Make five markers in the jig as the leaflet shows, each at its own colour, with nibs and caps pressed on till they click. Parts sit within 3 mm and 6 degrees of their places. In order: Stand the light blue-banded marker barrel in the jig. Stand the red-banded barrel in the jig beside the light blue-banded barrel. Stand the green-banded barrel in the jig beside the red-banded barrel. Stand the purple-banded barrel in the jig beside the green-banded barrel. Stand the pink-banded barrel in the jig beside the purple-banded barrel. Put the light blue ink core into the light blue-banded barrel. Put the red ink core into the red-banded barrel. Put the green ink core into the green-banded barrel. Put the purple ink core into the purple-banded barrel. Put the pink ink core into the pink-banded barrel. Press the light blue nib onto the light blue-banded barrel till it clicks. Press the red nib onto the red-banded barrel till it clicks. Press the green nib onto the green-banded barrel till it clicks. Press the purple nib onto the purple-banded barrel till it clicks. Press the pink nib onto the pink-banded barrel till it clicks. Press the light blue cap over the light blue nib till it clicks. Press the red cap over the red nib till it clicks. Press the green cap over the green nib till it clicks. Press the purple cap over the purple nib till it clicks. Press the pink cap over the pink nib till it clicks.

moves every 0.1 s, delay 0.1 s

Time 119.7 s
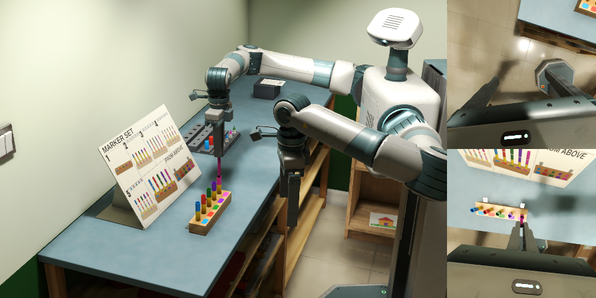C525 R494712690500600500535500594008e522653770 L539690566500600500496500600128e609640521

hold
hold
hold
R501499503
hold
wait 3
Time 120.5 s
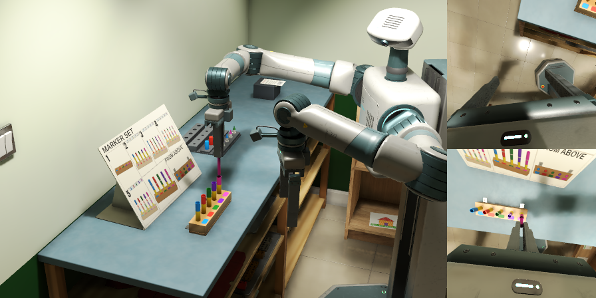C525 R494712690500600500535500594008e522653770 L539690566500600500496500600128e609640521

R501502501
R500505501
R500508501
R501510501
R501518501
R501528501
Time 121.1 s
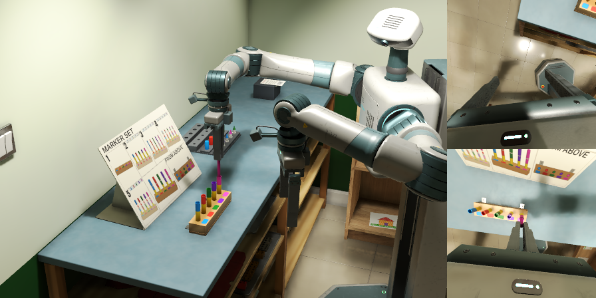C525 R494716690500600500535500594008e522655770 L539690566500600500496500600128e609640521

R501535501
R501536501
R501530501
R501522501
hold
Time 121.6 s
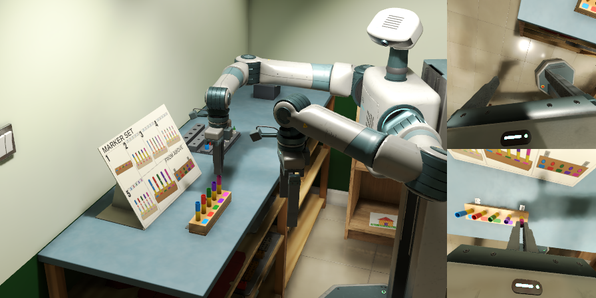C525 R494729690500600500535500594008e522662771 L539690566500600500496500600128e609640521

R501504501
R501500501
hold
hold
R501499501500500500514
hold
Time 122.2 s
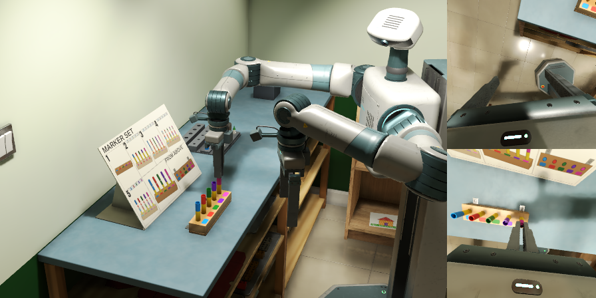C525 R494731690500600500535500594008e522664771 L539690566500600500496500600128e609640521

hold
hold
R501498502
R501493505
R502487511
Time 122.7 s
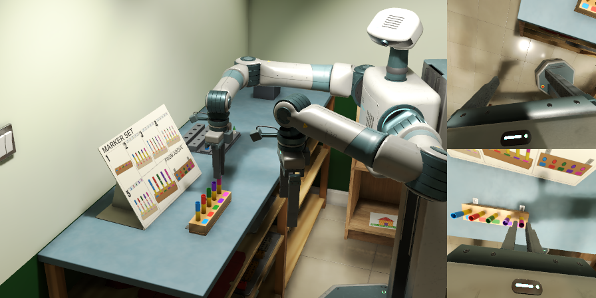C525 R494731690500600500535500594022e522664771 L539690566500600500496500600128e609640521

R503485527
R504487545
R505493561
R506498568500500500503e525500557
R506502571e529502558
